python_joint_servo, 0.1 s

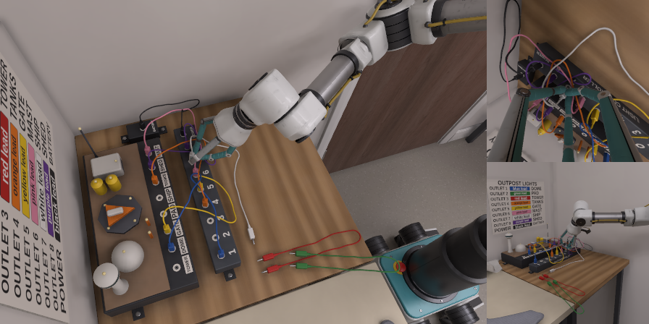R joints 36 48 -48 95 28 -72 -56, 685 -413 61, 49 -21 -84, -1 97 -25, 2, tips 0 -11 198, -1 0 196, -9 7 199. Torso joints 423. Base. Camera 756 39 802, -20 -47 -86, -95 32 5
arm.servo_j([0.621, 0.843, -0.829, 1.657, 0.495, -1.262, -0.976])
arm.gripper.move(0.002)
arm.move_thumb(0.000, -0.011, 0.198)
arm.move_index(-0.001, 0.000, 0.196)
arm.move_middle(-0.009, 0.007, 0.199)
torso.move(0.423)
base.move(0.000, 0.000, 0.000)

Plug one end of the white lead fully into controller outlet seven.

arm.servo_j([0.625, 0.837, -0.833, 1.641, 0.498, -1.256, -0.982])
arm.gripper.move(0.001)
arm.move_thumb(0.000, 0.002, 0.194)
arm.move_index(-0.009, -0.005, 0.192)
arm.move_middle(0.007, -0.004, 0.192)
